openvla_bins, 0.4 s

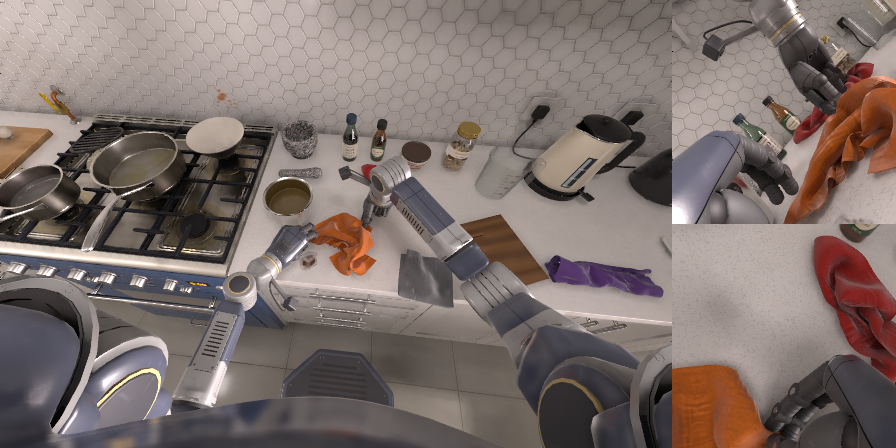R 88 -4 759, -22 79 57, 27 -52 81, 0, tips 16 41 123, 23 53 125, 6 52 124, -10 43 56, -22 42 51. L -78 47 721, 27 -7 96, -53 83 20, 27, tips 15 -26 124, 24 -68 126, 6 -68 125, -9 -41 66, -21 -39 60. Base. Head 6 57. Camera 1095, 0 -54 -84

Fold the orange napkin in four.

128 128 128 128 128 128 0 128 128 128 128 128 128 128 128 128 128 128 128 128 128 128 125 126 136 124 99 156 54 128 126 128 128 130 128 128 131 128 128 128 128 129 128 128 128 128 128 128 128
